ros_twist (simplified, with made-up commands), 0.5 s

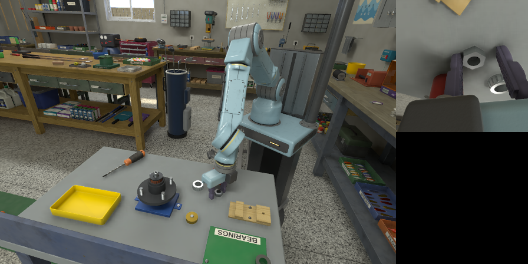R 583 155 13, 2 0 -100, 99 -12 2, 41. Camera 1024 470 505, -63 -63 -46, -72 70 3

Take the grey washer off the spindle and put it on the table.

twist: {linear: {x: -0.006, y: -0.001, z: 0.073}, angular: {x: 0.00, y: 0.00, z: -0.14}}
gripper: {position: 0.041}
